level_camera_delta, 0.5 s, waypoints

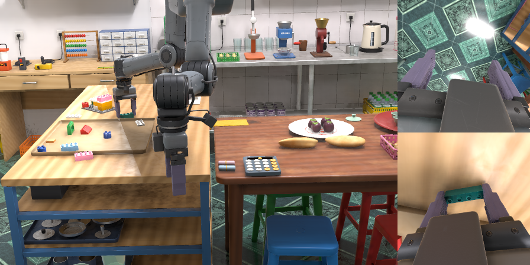R -350 656 2282, 0 100 0, 90 0 43, 63. L -68 477 1098, 0 100 0, -19 0 98, 94. Base. Camera 1527, -1 31 95, 100 3 0

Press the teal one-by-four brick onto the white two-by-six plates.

R497467504500500500490 L500500500 B500500500
